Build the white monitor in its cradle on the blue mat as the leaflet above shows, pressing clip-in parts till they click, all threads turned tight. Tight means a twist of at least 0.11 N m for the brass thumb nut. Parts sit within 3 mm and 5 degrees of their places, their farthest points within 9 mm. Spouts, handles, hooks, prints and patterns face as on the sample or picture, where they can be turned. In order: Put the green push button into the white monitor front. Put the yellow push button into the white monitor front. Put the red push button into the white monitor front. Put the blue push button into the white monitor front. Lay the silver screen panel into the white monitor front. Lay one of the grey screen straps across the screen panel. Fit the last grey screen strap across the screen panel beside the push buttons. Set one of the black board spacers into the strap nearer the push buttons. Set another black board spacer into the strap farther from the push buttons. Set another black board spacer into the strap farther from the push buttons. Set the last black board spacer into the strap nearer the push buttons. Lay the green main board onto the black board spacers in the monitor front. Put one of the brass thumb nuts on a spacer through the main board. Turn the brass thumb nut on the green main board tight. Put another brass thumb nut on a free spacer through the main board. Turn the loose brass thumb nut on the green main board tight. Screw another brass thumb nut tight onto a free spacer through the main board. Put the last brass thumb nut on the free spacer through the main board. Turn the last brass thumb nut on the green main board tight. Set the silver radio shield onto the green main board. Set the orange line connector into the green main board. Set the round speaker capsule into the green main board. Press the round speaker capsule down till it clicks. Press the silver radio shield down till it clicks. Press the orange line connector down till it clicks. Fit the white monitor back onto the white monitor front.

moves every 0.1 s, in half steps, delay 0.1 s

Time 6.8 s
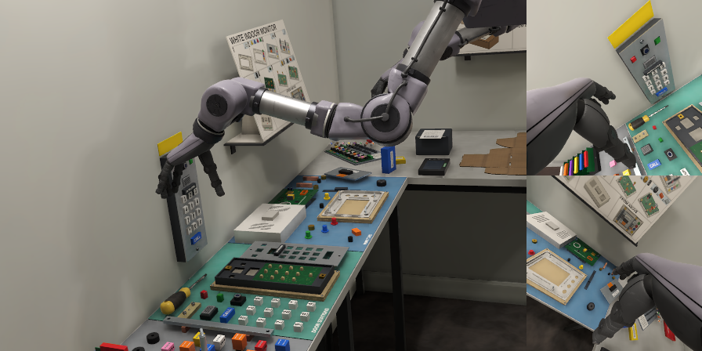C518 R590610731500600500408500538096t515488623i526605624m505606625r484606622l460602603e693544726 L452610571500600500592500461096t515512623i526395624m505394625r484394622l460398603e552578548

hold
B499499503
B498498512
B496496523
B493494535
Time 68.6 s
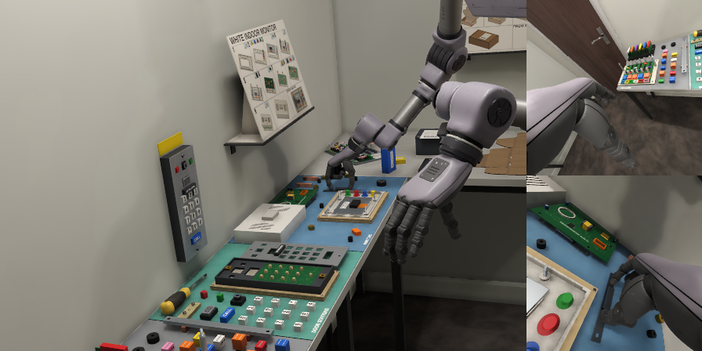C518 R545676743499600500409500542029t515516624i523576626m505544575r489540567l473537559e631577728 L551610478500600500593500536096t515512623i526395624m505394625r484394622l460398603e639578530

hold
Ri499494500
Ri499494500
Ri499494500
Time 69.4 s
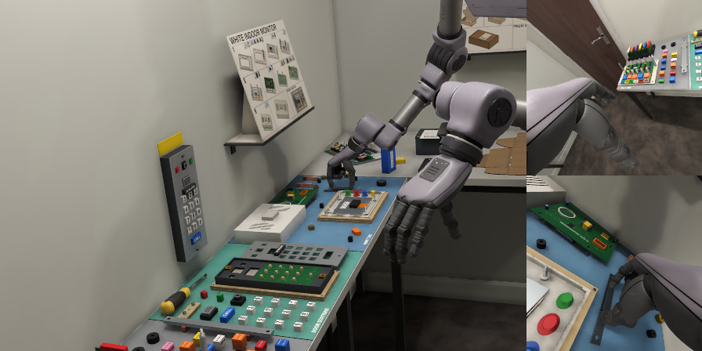C518 R545676743499600500409500542025t515516624i522568626m505544573r489540565l473537558e631577728 L551610478500600500593500536096t515512623i526395624m505394625r484394622l460398603e639578530

R500486500t501514498i499487497m500500497r500500497
R500472496m500500497r500500497l500500498
R499464474502502500500t502513498m500500497r500500497l500500498
R497464444
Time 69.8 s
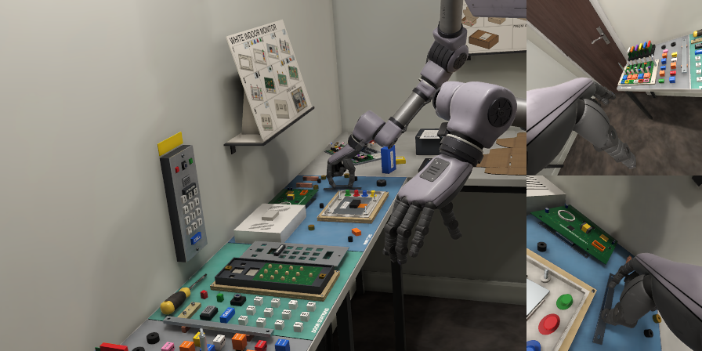C518 R545672742500600500409500542024t513517624i522568626m505544569r489540561l473537555e633575730 L551610478500600500593500536096t515512623i526395624m505394625r484394622l460398603e639578530

R496470418500502498500t503513498m500500497r500501497l500501498
R495474406500504498500
R494476400500504500500m500500497r500501497l500501498
R494478400500504500500
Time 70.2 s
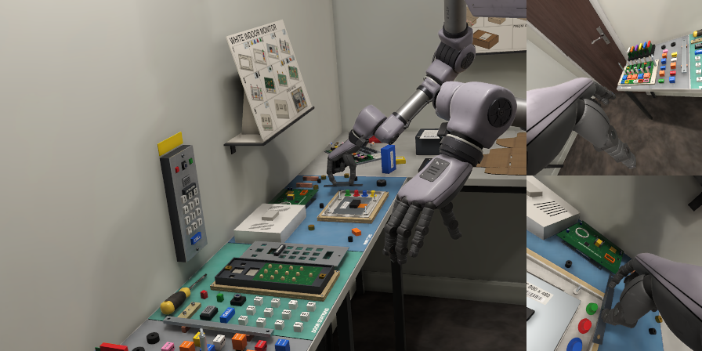C518 R545666724500600500410500544024t514517624i522568626m505544566r488541558l473538553e638579723 L551610478500600500593500536096t515512623i526395624m505394625r484394622l460398603e639578530

R494476400500504500500m500501498r500501498l500501498
R494476402498504500500
R494476400498504500500
R495480404
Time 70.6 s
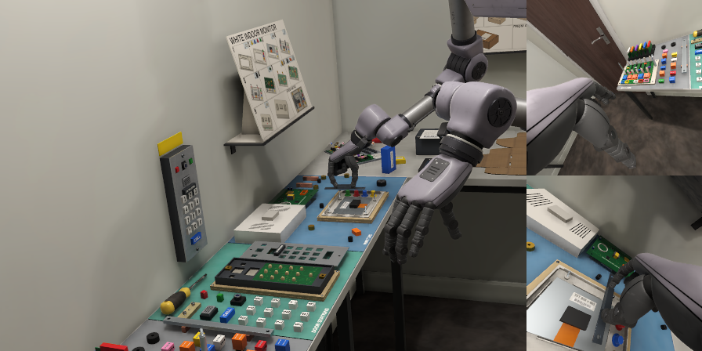C518 R544661703500600500412500547025t514517624i522568626m505545564r488542556l472539551e642586706 L551610478500600500593500536096t515512623i526395624m505394625r484394622l460398603e639578531

R496488418500502500500
R496498436500502500500
R499516460
R498532480
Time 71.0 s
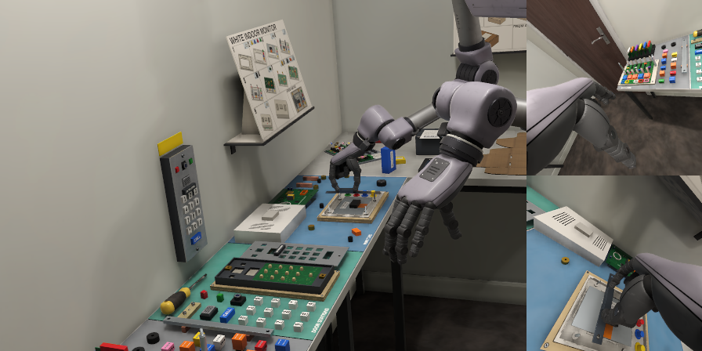C518 R543659687500600500413500549025t514517624i522568626m505545564r488542556l472539551e642590691 L551610478500600500593500536096t515512623i526395624m505394625r484394622l460398603e639578531

R502536496
R500530500
R500518500498502500500
R500508500
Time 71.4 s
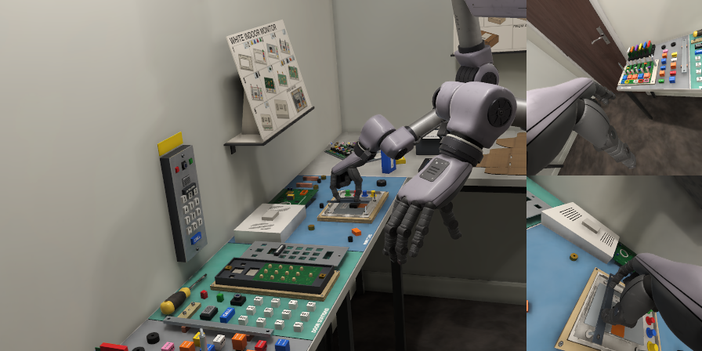C518 R543666686500600500413500549025t514517624i522568626m505545564r488542556l472539551e640590690 L551610478500600500593500536096t515512623i526395624m505394625r484394622l460398603e639578531

R500502500500500500500
hold
hold
R498500500500502502500
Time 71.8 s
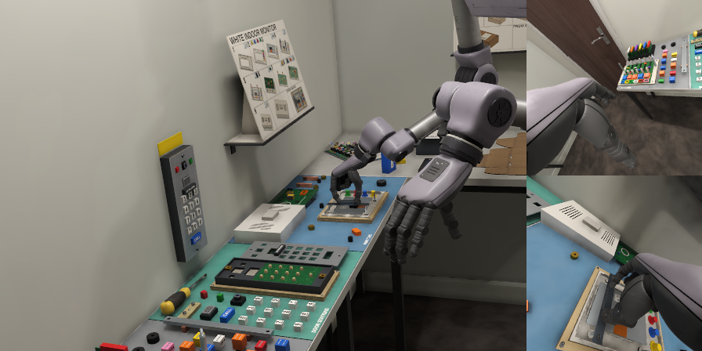C518 R543666685500600500413500549025t514517624i522568626m505545564r488542556l472539551e640590690 L551610478500600500593500536096t515512623i526395624m505394625r484394622l460398603e639578530

R496500500502504502500
R496502500502502502500
R498506500500502502500
R500508500
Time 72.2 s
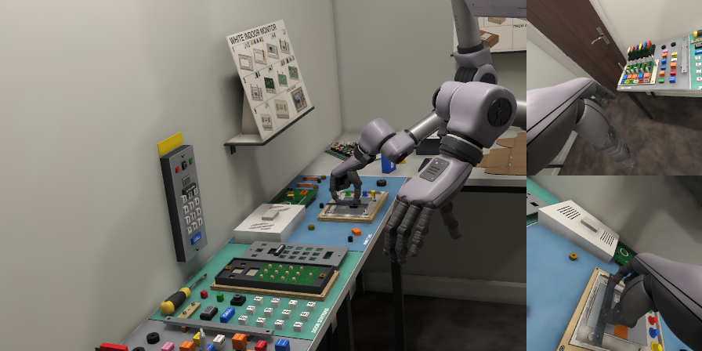C518 R543667686498600501414498551025t514517624i522568626m505545564r488542556l472539551e639591689 L551610478500600500593500536096t515512623i526395624m505394625r484394622l460398603e639578530

R500508500
hold
hold
hold
R500508500t504513498i499486496m500500499r500501500l500501500
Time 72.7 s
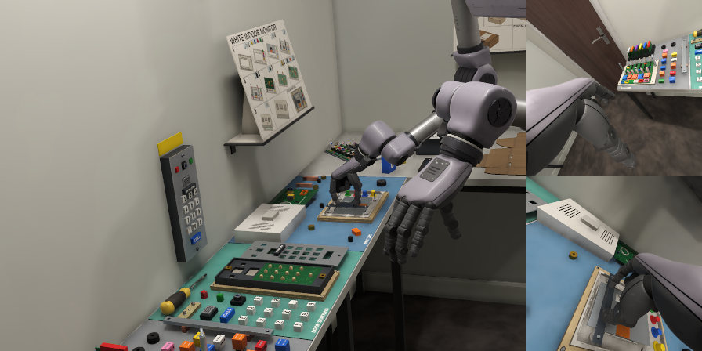C518 R543668686498600501414498551025t514517624i522568626m505545564r488542556l472539551e639591689 L551610478500600500593500536096t515512623i526395624m505394625r484394622l460398603e639578530

R500518500
R500520500
R500518500
R500512500
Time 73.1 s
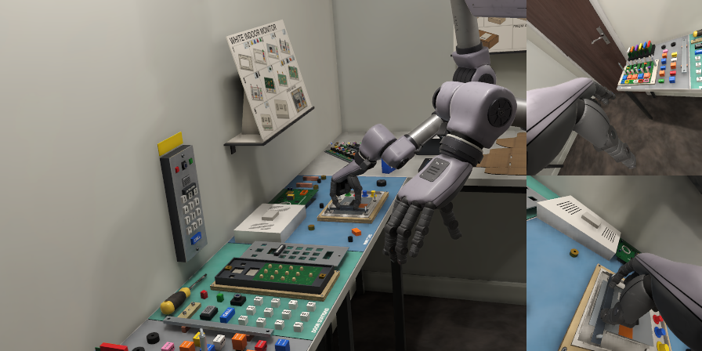C518 R543671686498600501414498551025t516516624i522568626m505545563r488543556l472540551e638591689 L551610478500600500593500536096t515512623i526395624m505394625r484394622l460398603e639578530

hold
hold
R500500500t502514498i499487496
hold
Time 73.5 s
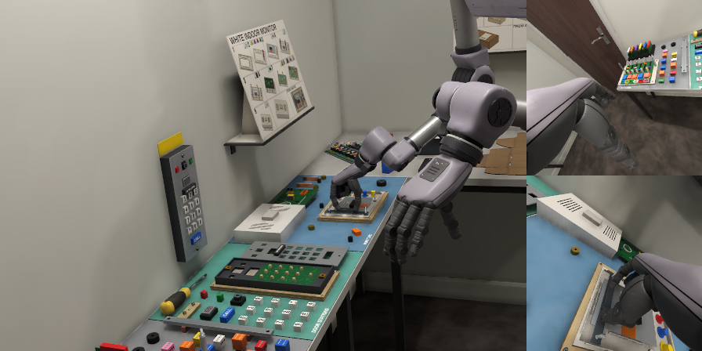C518 R542672686498600501414498551025t515516624i522568626m505545563r488543556l472540551e637591689 L551610478500600500593500536096t515512623i526395624m505394625r484394622l460398603e639578530

hold
Rt501507499i500493498
R500500500500502502500t501500500i500500501
Rt500499500i500501500
R500500500500500500500
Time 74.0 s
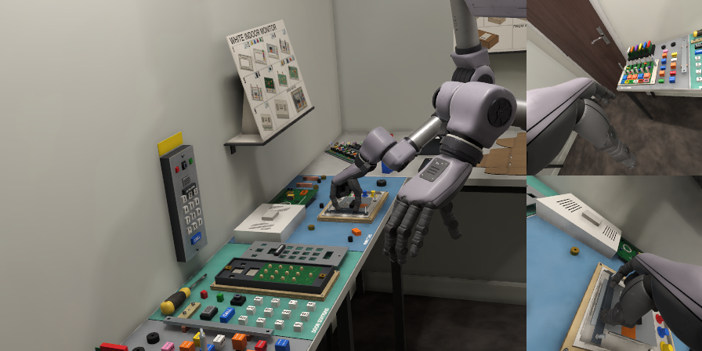C518 R542672686497600501415497552027t515515624i523570626m505545563r488543556l472540551e637591689 L551610478500600500593500536096t515512623i526395624m505394625r484394622l460398603e639578530

Rt500499500i500500499
R500496500t500499500i500501500
R500484500502498500500t500495500i500505500m500500501
R500470500502496500500t500494500i501510500m500499505r500498505l500499504
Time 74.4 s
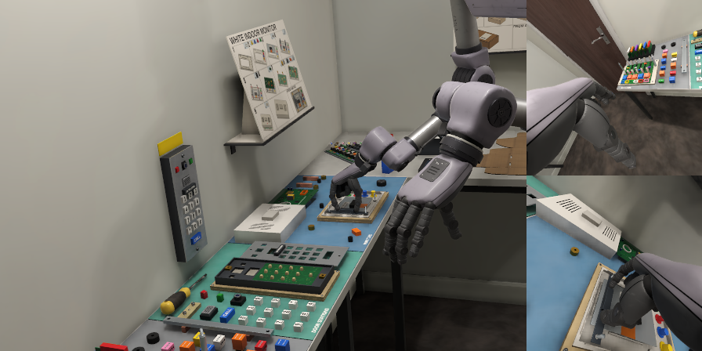C518 R542671686498600501414498551030t515513624i523572626m505545563r488543556l472540551e638591689 L551610478500600500593500536096t515512623i526395624m505394625r484394622l460398603e639578530

R497464504502492500500t500496500i501508500m500500506r500499505l501497505
R491464511502486502500t500499500m500500506r500499505l501498506
R488476516506478503500t500502500m500500506r500499505l500499504
R488490518508474503500t500503500m500499505r500499505l500500503
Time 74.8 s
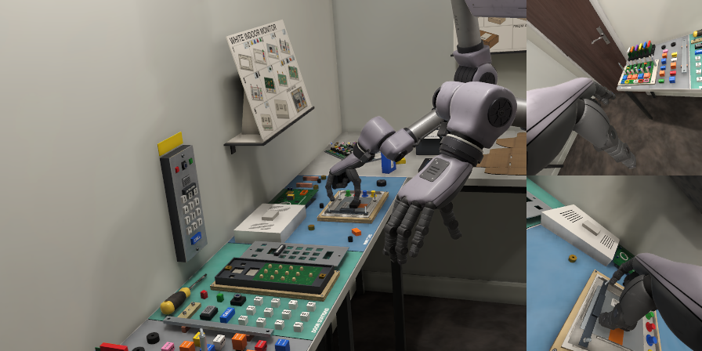C518 R541664688496600504409495542037t515510624i523580626m505544570r489541562l473538557e640590693 L551610478500600500593500536096t515512623i526395624m505394625r484394622l460398603e639578530

R486500518508470501500t500503500r500499504l500500502
R481502522508466503500m500500502
R481504524508464503500
R485506524508464503500
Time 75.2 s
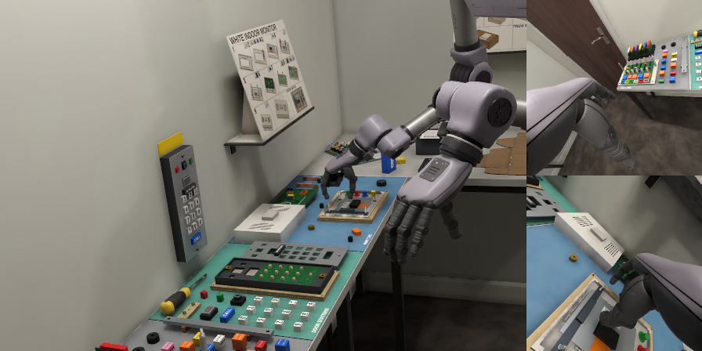C518 R537664692493599509402492518034t515513624i523580626m505544574r489540566l473538559e638589700 L551610478500600500593500536096t515512623i526395624m505394625r484394622l460398603e639578530

R484506522508464503500
R483504522508464503500
R483504522508466503500
R483506524510466503500
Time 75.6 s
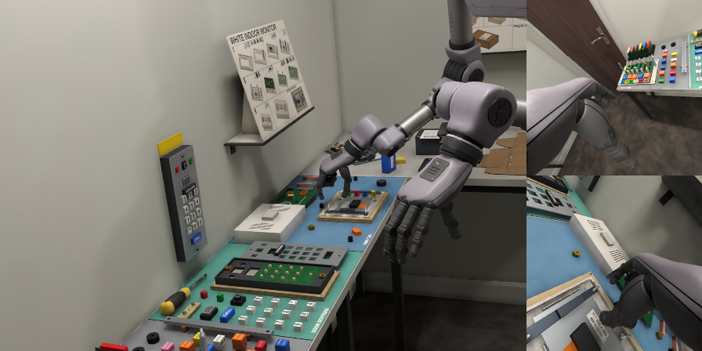C518 R533665697488598513401489491034t515513624i523580626m505544574r489540566l473538559e635587707 L551610478500600500593500536096t515512623i526395624m505394625r484394622l460398603e639578530

R483506522508466503500
R483504522508464503500
R483504522508464503500
R483506522508464503500
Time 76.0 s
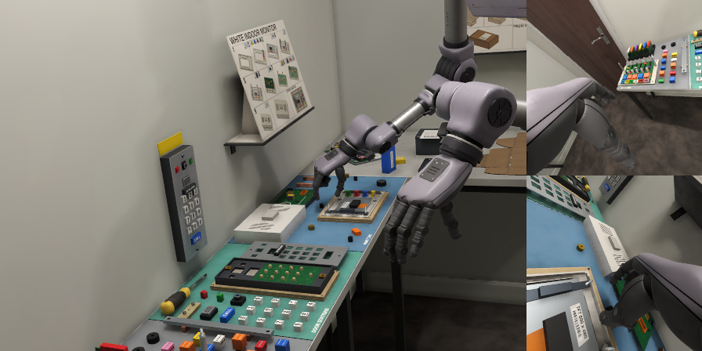C518 R529667702482597516407489465034t515513624i523580626m505544574r489540566l473538559e631586713 L551610478500600500593500536096t515512623i526395624m505394625r484394622l460398603e639578530

R483506524510464503500
R483504524510464503500
R485504524510464503500
R484506522508466503500
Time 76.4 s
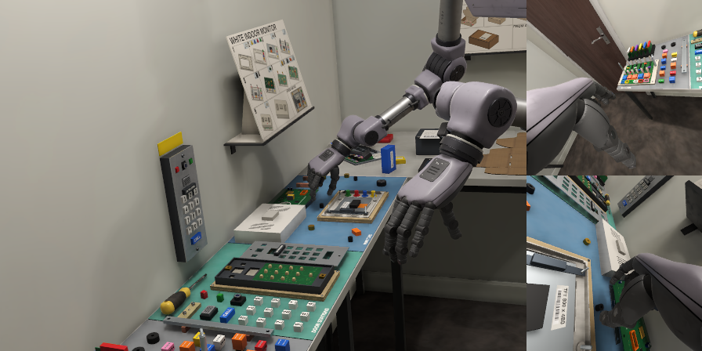C518 R525668707475595517420490441034t515513624i523580626m505544574r489540566l473538559e625583719 L551610478500600500593500536096t515512623i526395624m505394625r484394622l460398603e639578530

R484506522508466501500
R483506524508464501500
R483504522508466503500
R484506520508468503500
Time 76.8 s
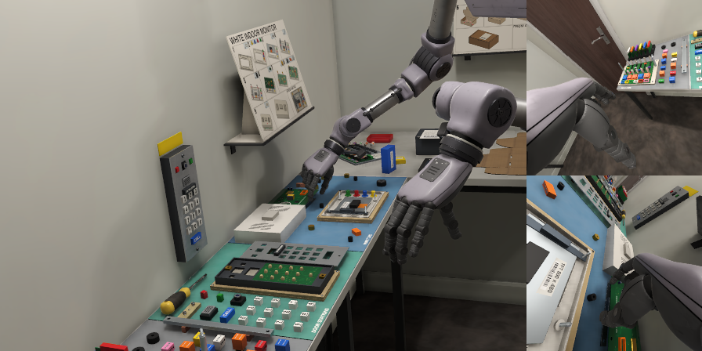C518 R521669712469594517437493422034t515513624i523580626m505544574r489540566l473538559e617579725 L551610478500600500593500536096t515512623i526395624m505394625r484394622l460398603e639578530

R488510516506472501500
R490516513504480502500
R495522509504488500500
R498528502502492500500
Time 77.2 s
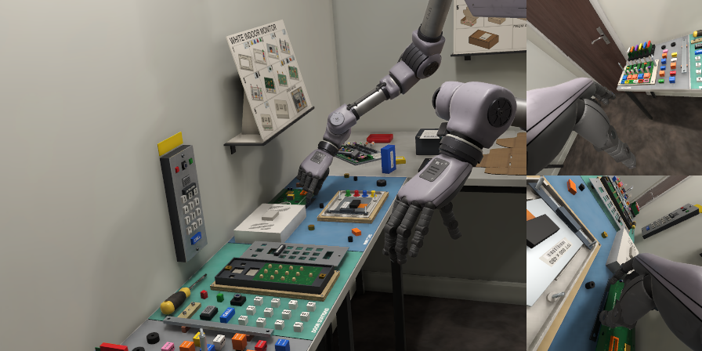C518 R519672715466593516450496413034t515513624i523580626m505544574r489540566l473538559e610578726 L551610478500600500593500536096t515512623i526395624m505394625r484394622l460398603e639578530

R500520498
R500508500
R500502502
hold
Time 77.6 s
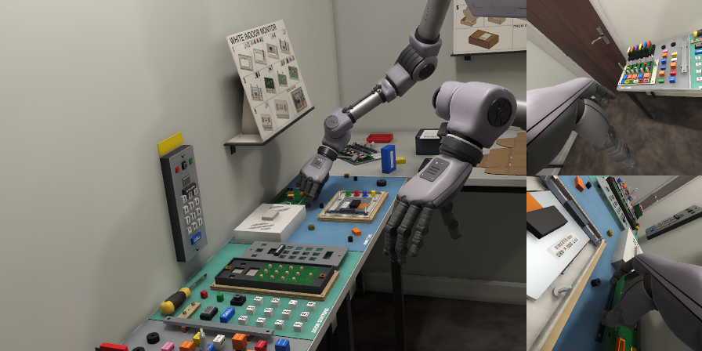C518 R519675715466593515452496413034t515513624i523580626m505544574r489540566l473538559e607579724 L551610478500600500593500536096t515512623i526395624m505394625r484394622l460398603e639578530

hold
R496500502
R491500505
R487498506
R487498506
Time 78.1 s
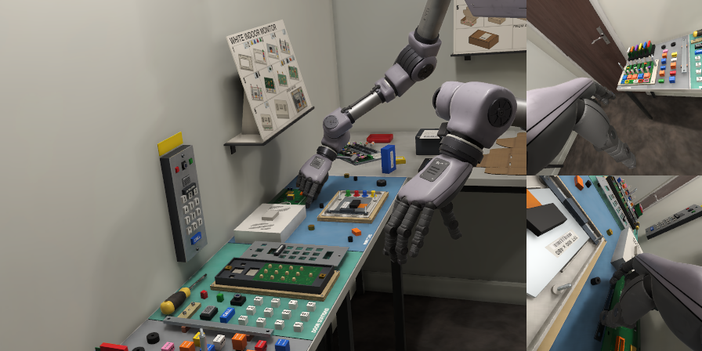C518 R518675716465593515452496412034t515513624i523580626m505544574r489540566l473538559e606579724 L551610478500600500593500536096t515512623i526395624m505394625r484394622l460398603e639578530

R487500506
R488500503
R492500503
hold
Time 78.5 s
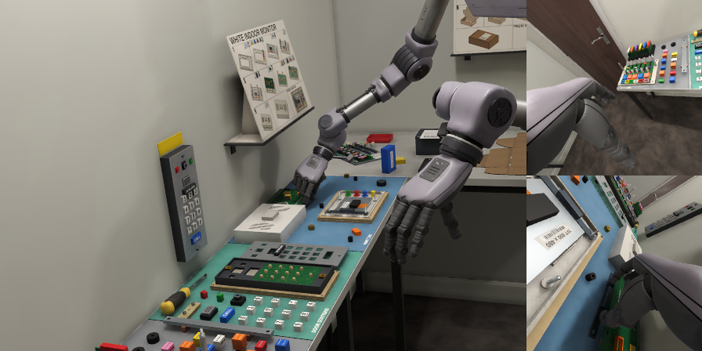C518 R515675717466593515452496413034t515513624i523580626m505544574r489540566l473538559e603579723 L551610478500600500593500536096t515512623i526395624m505394625r484394622l460398603e639578530

hold
hold
R500504500500504500500
R500506498500508500500
R500508498500508500500
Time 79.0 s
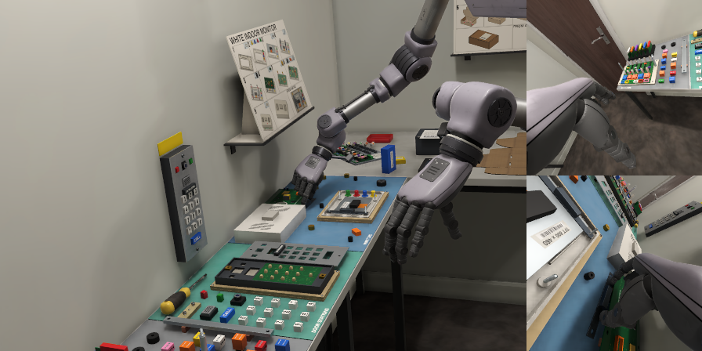C518 R515675717466593516450496414034t515513624i523580626m505544574r489540566l473538559e603579722 L551610478500600500593500536096t515512623i526395624m505394625r484394622l460398603e639578530

R500508498498508500500
hold
hold
hold
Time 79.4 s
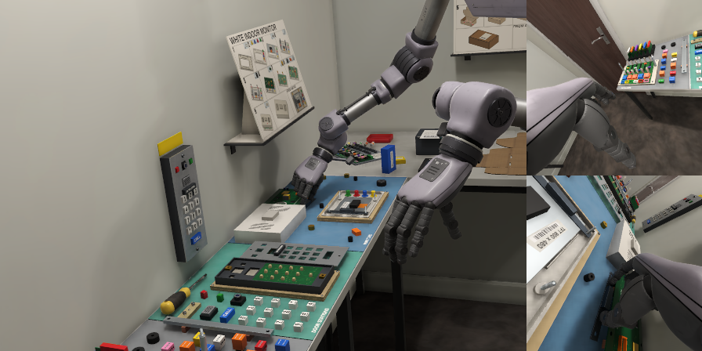C518 R514676717466593516446495416034t514513624i523579626m505544574r489540566l473538559e603580722 L551610478500600500593500536096t515512623i526395624m505394625r484394622l460398603e639578530

R502504500t501503500i500496500
R502502500t501504500i500495500
hold
Rt500504500i499495500
Rt500504500i499495500
Rt500504500i499494500
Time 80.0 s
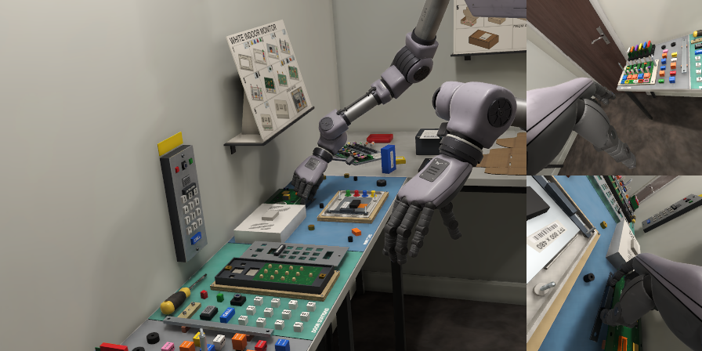C518 R514676717466593516446495416028t515516624i523575626m505544574r489540566l473538559e604580722 L551610478500600500593500536096t515512623i526395624m505394625r484394622l460398603e639578530

Rt500499500i499494500
R504502502i499494500
R506502499502500500500i499493500
R510502499t501505500i500497499
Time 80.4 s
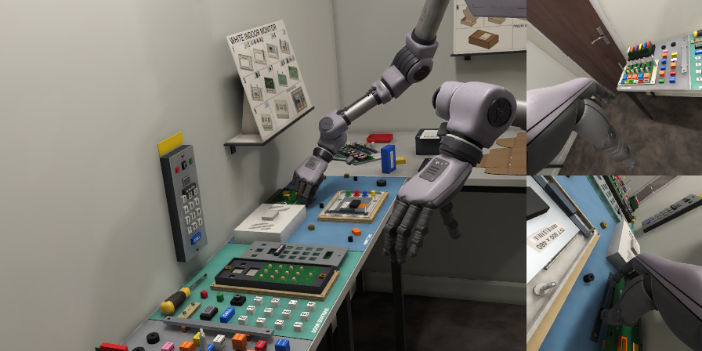C518 R515676717466593516446495416027t515515624i523570626m505544574r489540566l473538559e604580722 L551610478500600500593500536096t515512623i526395624m505394625r484394622l460398603e639578530

R513500494t501511499i499494498m500500498r500500498l500500499
R515496494t501516498i499490497m500500497r500500497l500500497
R509482495500498500500t501512498i499490497m500500497
R504470500500494500500t501507499i499493498m500500497r500500497
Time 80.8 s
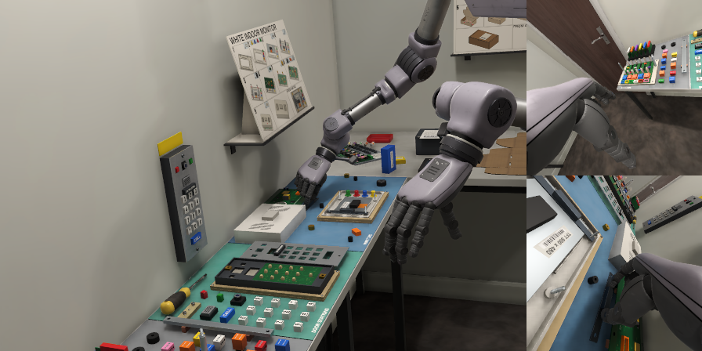C518 R517675716466593517446496416024t514518624i522570626m505544572r489540564l473538557e608579724 L551610478500600500593500536096t515512623i526395624m505394625r484394622l460398603e639578530

R508468501500486500500t502505500i500495499m500500497r500500497l500500498
R516476500500480500500m500500497l500500498
R524484497500474500500t501506499m500500497r500501498l500501498
R526488497500468500500
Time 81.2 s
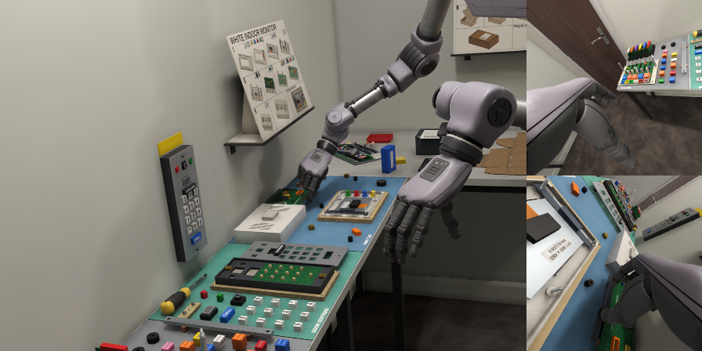C518 R520669716465593513456496410025t515517625i523570626m505544568r489540561l473538555e610576730 L551610478500600500593500536096t515512623i526395624m505394625r484394622l460398603e639578530

R528490499500464500500
R528490499498462500500t501507499i500493498m500500499r500501499l500501499
R528492499498464500500t501508499i499491498m500500498r500501498
R528492497500464500500t501510499i499490498m500501498r500501498l500501498
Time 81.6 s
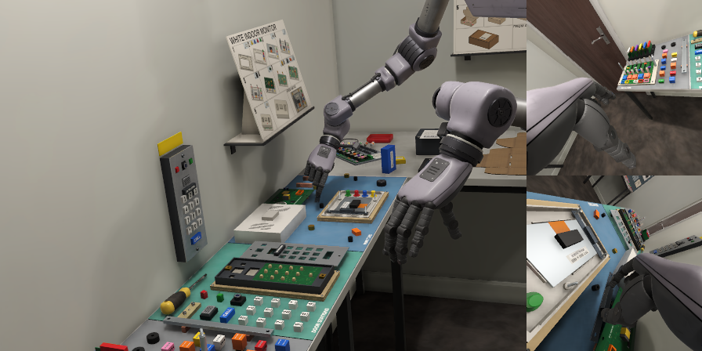C518 R526667715462592503481496402024t514517624i523570625m505544566r488542559l473539554e609572734 L551610478500600500593500536096t515512623i526395624m505394625r484394622l460398603e639578530

R530492496500462498500t501511499i499490498m500501498r500501498
R528492499500464498500t501507499i499494498m500501498
R526492499500464498500t502508499i500492498m500500499
R528492499500464498500t502507499i500493499
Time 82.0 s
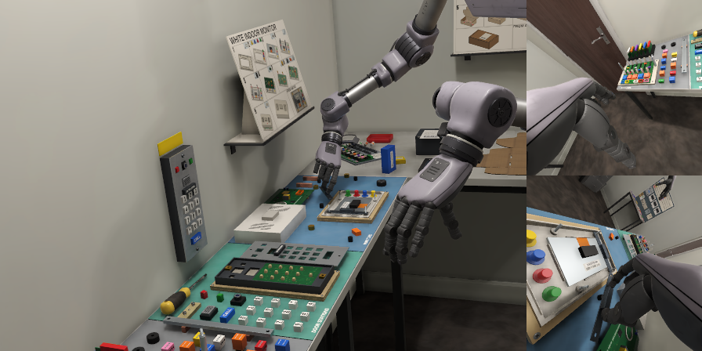C518 R532665714463593493508496400025t514518624i523570625m505545564r488543557l472540552e607570736 L551610478500600500593500536096t515512623i526395624m505394625r484394622l460398603e639578530

R528492497500462500500t502506499i500495499m500499501r500499501
R526492497500464500500t501506499l500500501
R526492497500464500500i500494498m500500502
R526492499500464500500i499494499r500500501l500499501
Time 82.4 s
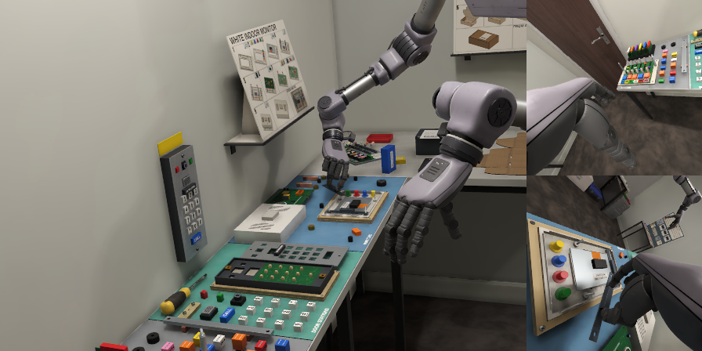C518 R538663713466593483535496406025t515517624i523570625m505544564r488542558l472540552e606569736 L551610478500600500593500536096t515512623i526395624m505394625r484394622l460398603e639578530

R528492499500464498500
R528492497500462498500
R528492497500462500500
R526492497500464500500t500508499i499492498
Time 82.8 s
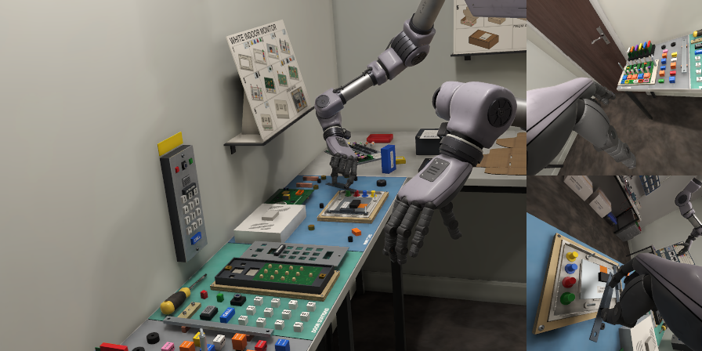C518 R544662712472593475559496419025t515517624i523570626m505545566r488542558l473539553e605570736 L551610478500600500593500536096t515512623i526395624m505394625r484394622l460398603e639578530

R526492497500464498500t500506500i499493499m500500499r500500499
R526494495500464498500i500494499
R524496495500468500500t502506499m500499500r500499500
R520498498500472500500m500500501r500500501
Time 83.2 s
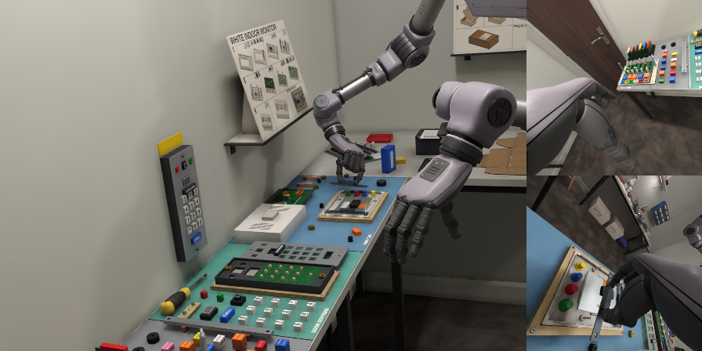C518 R550660711480593468578496438025t514517625i523570626m505545565r488542558l473539553e605571734 L551610478500600500593500536096t515512623i526395624m505394625r484394622l460398603e639578530

R516506498500478500500m500500501r500500501
R512516497500484500500
R510524497500490500500t500506500
R502526500
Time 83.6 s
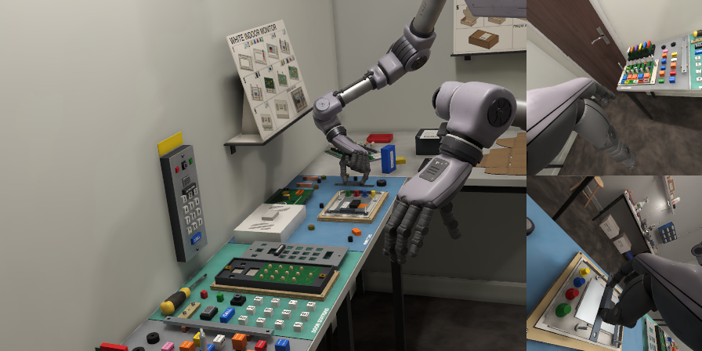C518 R554662711485593465587496450025t515517624i523570626m505544566r488542559l473539553e604574730 L551610478500600500593500536096t515512623i526395624m505394625r484394622l460398603e639578530

R500518500502498500500
R498508500
hold
hold
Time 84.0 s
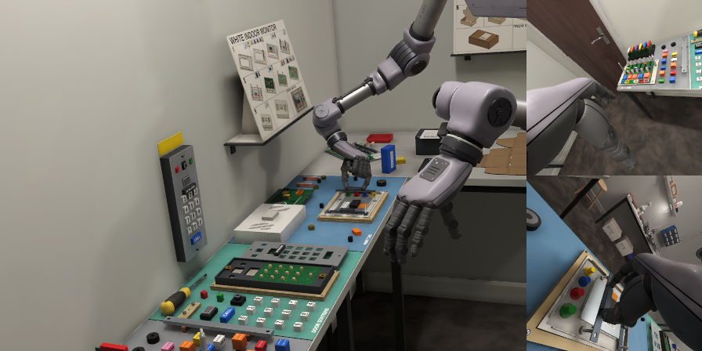C518 R554666711485593466587496451025t514517625i523570626m505544566r488542559l473539553e603576728 L551610478500600500593500536096t515512623i526395624m505394625r484394622l460398603e639578530

hold
R504502500500502500500
R506502499500504500500
R506504499500504500500
R502506500
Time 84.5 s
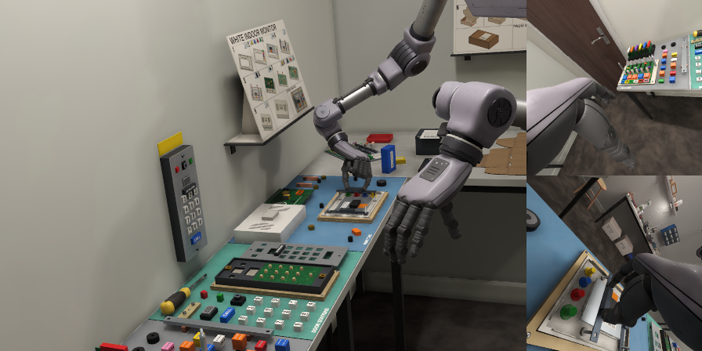C518 R554666711485593466586496450025t514517625i523570626m505544566r488542559l473539553e604575728 L551610478500600500593500536096t515512623i526395624m505394625r484394622l460398603e639578530

R500508500
R498508500t502507499i500494499
Rt501505499i500495499
R500502500t500505499i499494499
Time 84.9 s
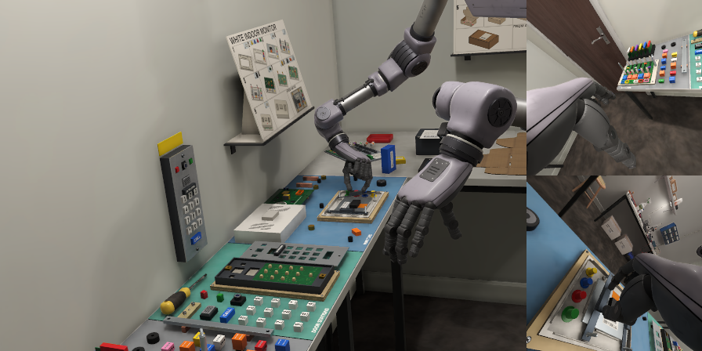C518 R555667711485593466586496450016t515523624i522565625m505544566r488542559l473539553e603576727 L551610478500600500593500536096t515512623i526395624m505394625r484394622l460398603e639578530

R500500500500502500500
hold
R496502500500500500500t500501500
R496502500m500500501r500500501l500500501
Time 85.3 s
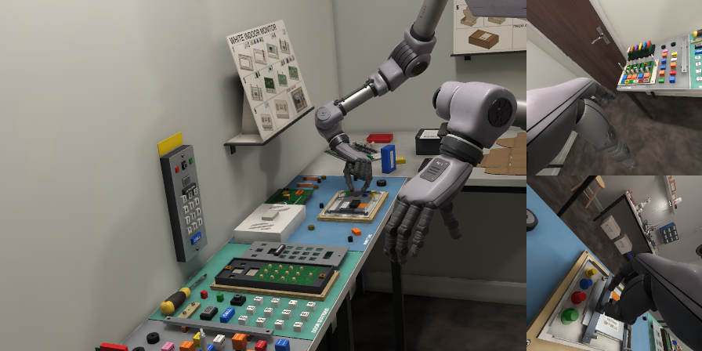C518 R555667710485593466586495449011t515527623i522563625m505544566r488542559l473539553e603576727 L551610478500600500593500536096t515512623i526395624m505394625r484394622l460398603e639578530

hold
R500500500500500500500
hold
R498500500t500503500i499494499
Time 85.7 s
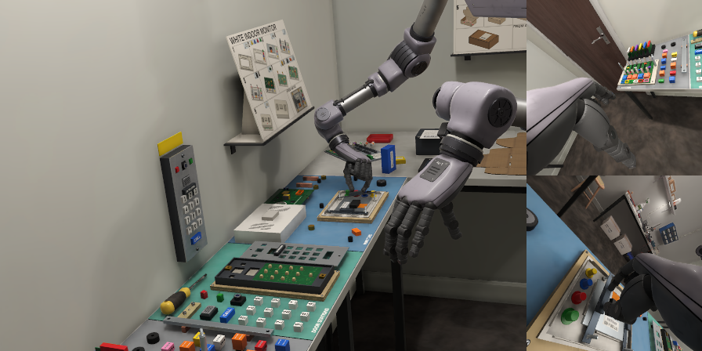C518 R555667710485593466586495449011t515528623i522562625m505544567r488542560l473539554e603576727 L551610478500600500593500536096t515512623i526395624m505394625r484394622l460398603e639578530

hold
Rr500499500
hold
hold
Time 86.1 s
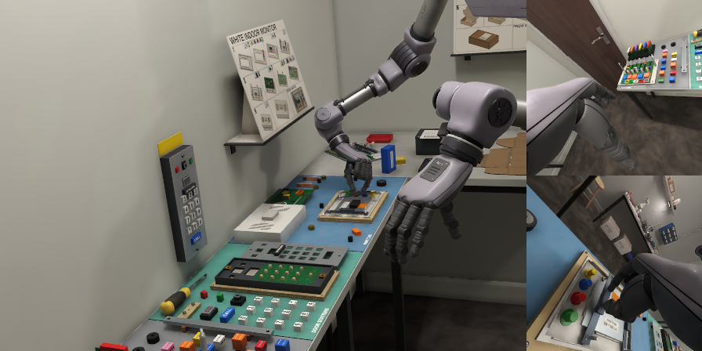C518 R555667710485593466586495449007t515530623i522562625m505544567r488541560l473539554e603576727 L551610478500600500593500536096t515512623i526395624m505394625r484394622l460398603e639578530

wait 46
R496498500t500499500i500496499m500499501r500500501
R496496500t500494501i500503500m500499503r500500502l500499502
R494494503t500486501i501513501m500500505r500499505l500499504
R495494505t500484501i502517501m500500506r500499505l500499505
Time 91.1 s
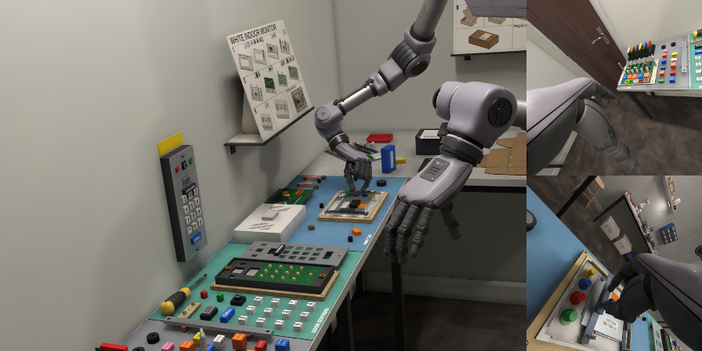C518 R555667710485593466586495449011t515527624i522563625m505543569r489541561l473538555e603576728 L551610478500600500593500536096t515512623i526395624m505394625r484394622l460398603e639578530

R494496503r500499504
R496498502i501507500r500500502
R494498503
R494498503
